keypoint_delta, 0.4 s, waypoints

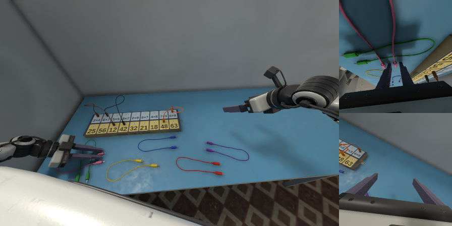R 322 363 380, -8 76 65, 93 -18 32, 128. L -363 571 232, 68 71 19, -26 0 96, 28. Base. Head 14 48. Camera 590, 0 74 67, 100 0 0

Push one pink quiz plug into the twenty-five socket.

R500500500 L501499500505502474491502528 B500500500
